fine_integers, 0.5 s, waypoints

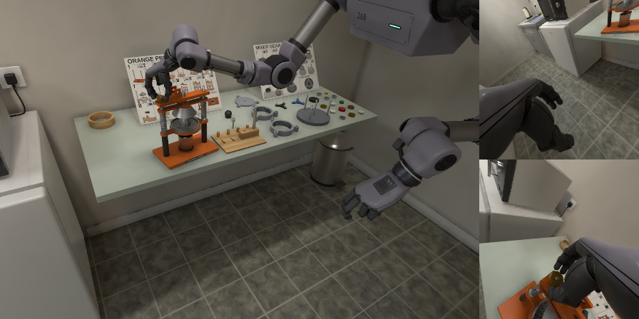R 614 -327 1046, -1 0 -100, 71 -70 0, 32, tips 15 22 124, 22 69 125, 5 69 125, -12 42 57, -28 39 52. L 200 256 948, -14 -15 -98, -99 10 12, 59, tips 15 -9 124, 24 -84 125, 5 -84 126, -11 -40 66, -27 -37 60. Base. Camera 713 649 1479, -31 -75 -58, -94 35 6
61410,-32725,104621,-28976,-12121,93,3217,1463,2198,12381,2244,6883,12484,500,6947,12492,-1167,4193,5668,-2757,3940,5186,20005,25596,94761,19767,-21672,311,5944,1510,-948,12428,2385,-8390,12542,500,-8393,12566,-1131,-4015,6593,-2696,-3721,5971,0,0,0

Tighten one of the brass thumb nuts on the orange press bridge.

61384,-32627,104643,-19455,-24696,31,3222,1441,2202,12447,2207,6888,12482,500,6956,12489,-1153,3992,6473,-2716,3785,5914,20013,25587,94779,19777,-21678,311,5935,1505,-972,12427,2413,-8427,12540,500,-8385,12568,-1157,-4079,6523,-2711,-3718,5937,1,-2,2
